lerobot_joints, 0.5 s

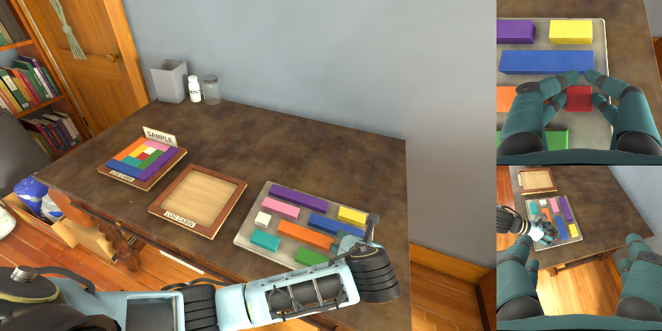R joints 59 60 -24 87 -70 89 -142, 535 -285 344, 32 73 -60, 94 -30 14, 112, tips 19 -66 131, 19 66 131, -19 66 131, -19 -66 131. L joints 24 -8 -53 89 -21 -83 144, 517 -67 36, 69 1 -72, 1 -100 0, 5, tips 19 14 128, 19 -8 126, -19 -24 131, -19 24 131. Torso joints 655. Base. Camera 128 34 582, 66 33 -67, 44 -90 0
{"right_j1.pos": 58.9, "right_j2.pos": 60.3, "right_j3.pos": -24.4, "right_j4.pos": 87.4, "right_j5.pos": -69.9, "right_j6.pos": 88.6, "right_j7.pos": -141.7, "right_grip.pos": 100, "right_thumb_x.pos": 18.6, "right_thumb_y.pos": -65.9, "right_thumb_z.pos": 131.2, "right_index_x.pos": 18.6, "right_index_y.pos": 65.7, "right_index_z.pos": 131.2, "right_middle_x.pos": -18.6, "right_middle_y.pos": 65.7, "right_middle_z.pos": 131.2, "right_ring_x.pos": -18.6, "right_ring_y.pos": -65.7, "right_ring_z.pos": 131.2, "left_j1.pos": 24.2, "left_j2.pos": -7.6, "left_j3.pos": -53.3, "left_j4.pos": 88.6, "left_j5.pos": -20.7, "left_j6.pos": -83.3, "left_j7.pos": 144.0, "left_grip.pos": 5, "left_thumb_x.pos": 18.6, "left_thumb_y.pos": 13.9, "left_thumb_z.pos": 128.4, "left_index_x.pos": 18.6, "left_index_y.pos": -7.8, "left_index_z.pos": 126.3, "left_middle_x.pos": -18.6, "left_middle_y.pos": -23.9, "left_middle_z.pos": 131.3, "left_ring_x.pos": -18.6, "left_ring_y.pos": 23.9, "left_ring_z.pos": 131.3, "t1.pos": 655.0, "forward.pos": 0.0, "left.pos": 0.0, "turn_left.pos": 0.0}

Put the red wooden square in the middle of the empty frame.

{"right_j1.pos": 59.0, "right_j2.pos": 60.3, "right_j3.pos": -24.5, "right_j4.pos": 87.4, "right_j5.pos": -70.0, "right_j6.pos": 88.6, "right_j7.pos": -141.6, "right_grip.pos": 100, "right_thumb_x.pos": 18.6, "right_thumb_y.pos": -65.8, "right_thumb_z.pos": 131.2, "right_index_x.pos": 18.6, "right_index_y.pos": 65.7, "right_index_z.pos": 131.2, "right_middle_x.pos": -18.6, "right_middle_y.pos": 65.7, "right_middle_z.pos": 131.2, "right_ring_x.pos": -18.6, "right_ring_y.pos": -65.7, "right_ring_z.pos": 131.2, "left_j1.pos": 24.4, "left_j2.pos": -1.4, "left_j3.pos": -47.7, "left_j4.pos": 105.3, "left_j5.pos": -15.7, "left_j6.pos": -93.2, "left_j7.pos": 135.5, "left_grip.pos": 26, "left_thumb_x.pos": 18.6, "left_thumb_y.pos": 22.9, "left_thumb_z.pos": 131.6, "left_index_x.pos": 18.6, "left_index_y.pos": -22.4, "left_index_z.pos": 131.3, "left_middle_x.pos": -18.6, "left_middle_y.pos": -21.1, "left_middle_z.pos": 131.0, "left_ring_x.pos": -18.6, "left_ring_y.pos": 21.1, "left_ring_z.pos": 131.0, "t1.pos": 654.7, "forward.pos": -0.1, "left.pos": 0.1, "turn_left.pos": 0.0}
